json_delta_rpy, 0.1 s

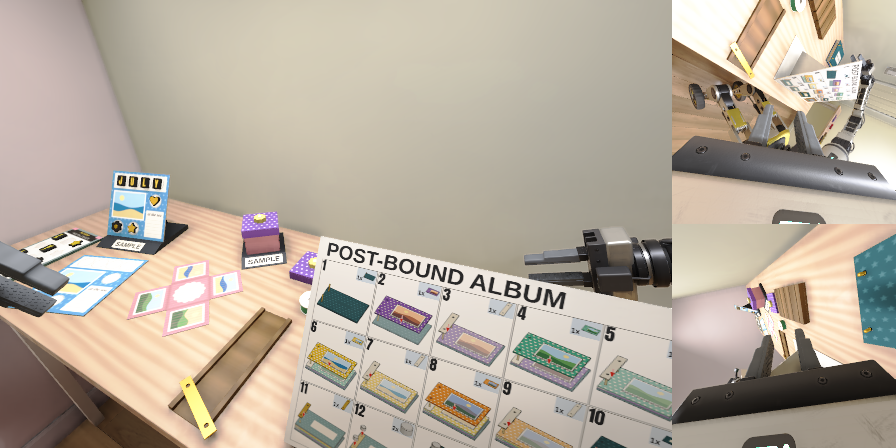R 487 -396 960, 51 74 -44, -21 -39 -90, 31. L 379 278 1067, -4 -74 -68, -3 -68 74, 30. Base. Camera 130 -8 1276, 87 -8 -49, -9 -100 0

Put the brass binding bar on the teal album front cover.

{"left": {"position": {"x": -0.2, "y": 0.4, "z": -0.2}}, "base": {"forward": -8.6, "left": 0.0, "turn_left": 3.1}}
